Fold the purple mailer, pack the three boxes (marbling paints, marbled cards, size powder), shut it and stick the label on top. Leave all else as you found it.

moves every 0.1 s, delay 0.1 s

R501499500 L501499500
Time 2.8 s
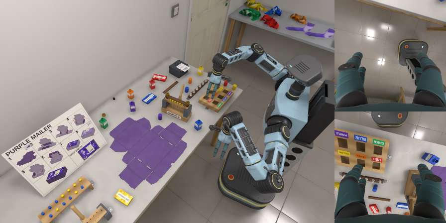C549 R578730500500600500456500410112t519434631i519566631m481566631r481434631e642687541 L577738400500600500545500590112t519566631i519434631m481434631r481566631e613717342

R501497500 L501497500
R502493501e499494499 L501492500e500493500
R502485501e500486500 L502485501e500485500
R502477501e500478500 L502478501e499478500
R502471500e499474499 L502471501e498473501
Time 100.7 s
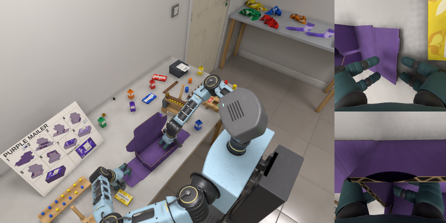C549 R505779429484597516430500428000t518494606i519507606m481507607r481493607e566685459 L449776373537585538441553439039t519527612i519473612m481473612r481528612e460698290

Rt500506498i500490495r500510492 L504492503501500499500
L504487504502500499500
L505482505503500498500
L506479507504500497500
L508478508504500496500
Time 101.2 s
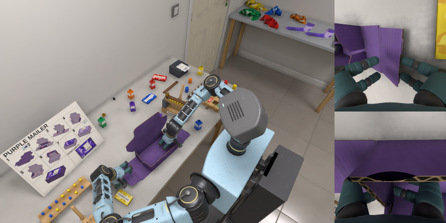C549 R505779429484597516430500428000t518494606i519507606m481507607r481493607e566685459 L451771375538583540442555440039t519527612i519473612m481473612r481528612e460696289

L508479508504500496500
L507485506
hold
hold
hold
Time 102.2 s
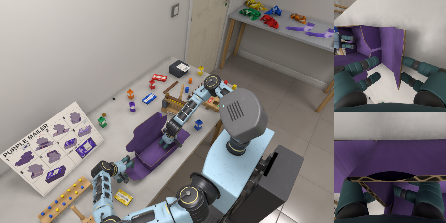C549 R505779429484597516430500428000t518494606i519507606m481507607r481493607e566685459 L457760379542580543445560443039t519527612i519473612m481473612r481528612e460694287

L532468522e496489506
L536471525e495491511
L539476529501500499500e494492516
L542482532
L543493537502500499500
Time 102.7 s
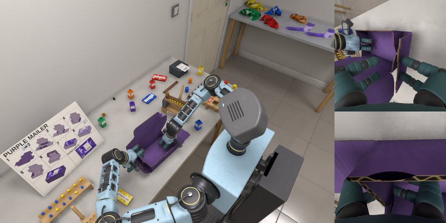C549 R505779429484597516430500428000t518494606i519507606m481507607r481493607e566685459 L471748389542580543445560443039t519527612i519473612m481473612r481528612e458690292

L542503539
L535516534
L526526526500500500500
L516532516497500502500
L507530507496500504500
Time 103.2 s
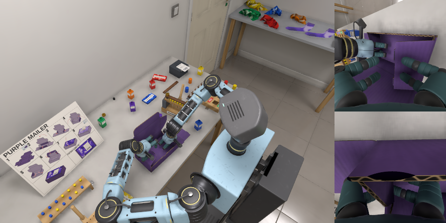C549 R505779429484597516430500428000t518494606i519507606m481507607r481493607e566685459 L486752403543579544445561443039t519527612i519473612m481473612r481527612e457695305

L491503491499500502500
L475473474503500498500e500488466
L457460456506500494500e503483446
L446466443508500492500t500501501e509486439
L441485437508500492500e514493442
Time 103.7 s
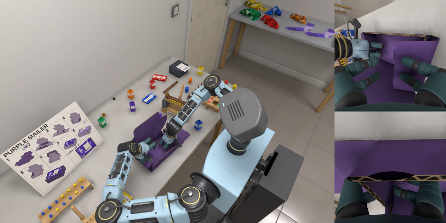C549 R505779429484597516430500428000t518494606i519507606m481507607r481493607e566685459 L477749395543578545446562444038t519527612i519473612m481473612r481527611e458691292

L443500440507500493500e514498456
L460506458505501495500
L479504478
hold
L499500498500500500500
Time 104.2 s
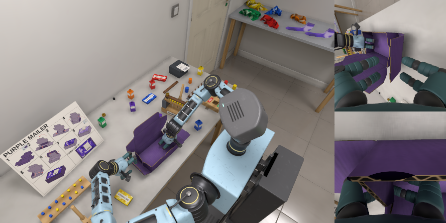C549 R505779429484597516430500428000t518494606i519507606m481507607r481493607e566685459 L460748376550570551451571450039t519528612i519473612m481473612r481527612e462691280

hold
hold
L492514489501499499500
L485529481502499498500
L487539484502499498500
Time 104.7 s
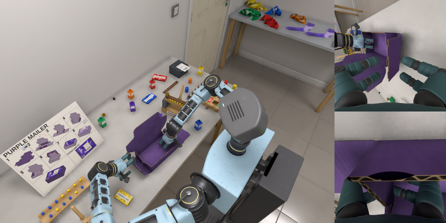C549 R505779429484597516430500428000t518494606i519507606m481507607r481493607e566685459 L458750374550570552452572450039t519528612i519473612m481473612r481527612e463692279

L498539496
L514527514
L527512528
L536499537497500503500e493501518
L539494541494500506500e490496525
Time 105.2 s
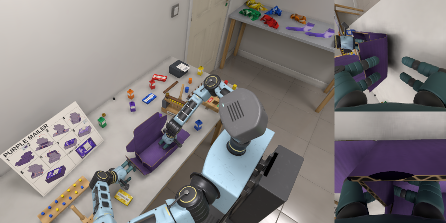C549 R505779429484597516430500428000t518494606i519507606m481507607r481493607e566685459 L461762377551568553453573451039t519528612i519473612m481473612r481527612e462697284

L539498540490500510500
L536505537486500513500i500501500r500499500
L528512528482500517500t500497498i500505498m500504498r500496498
L519517519479500520500t500493497i500510496m500510496r500490496
L509522510477500523500t500488493i500517490m500517491r500483490
